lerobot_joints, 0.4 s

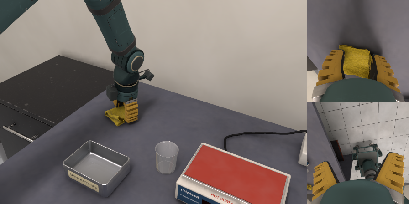R joints -35 42 -4 88 -16 62 41, 529 76 262, 0 0 -100, 0 -100 0, 87. L joints 69 34 -17 100 -4 25 -15, 100 692 20, -14 8 -99, 87 -47 -16, 53. Torso joints 107. Camera 530 104 537, -41 73 -56, 87 50 2
{"right_j1.pos": -34.8, "right_j2.pos": 42.1, "right_j3.pos": -4.2, "right_j4.pos": 88.0, "right_j5.pos": -16.2, "right_j6.pos": 61.7, "right_j7.pos": 40.7, "right_grip.pos": 100, "left_j1.pos": 69.4, "left_j2.pos": 34.0, "left_j3.pos": -17.4, "left_j4.pos": 99.5, "left_j5.pos": -4.4, "left_j6.pos": 24.6, "left_j7.pos": -15.5, "left_grip.pos": 61, "t1.pos": 107.5}

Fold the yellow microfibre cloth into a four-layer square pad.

{"right_j1.pos": -34.8, "right_j2.pos": 42.1, "right_j3.pos": -4.2, "right_j4.pos": 88.0, "right_j5.pos": -16.2, "right_j6.pos": 61.7, "right_j7.pos": 40.7, "right_grip.pos": 100, "left_j1.pos": 63.3, "left_j2.pos": 34.3, "left_j3.pos": -22.6, "left_j4.pos": 101.1, "left_j5.pos": -7.2, "left_j6.pos": 23.0, "left_j7.pos": -10.3, "left_grip.pos": 40, "t1.pos": 107.5}
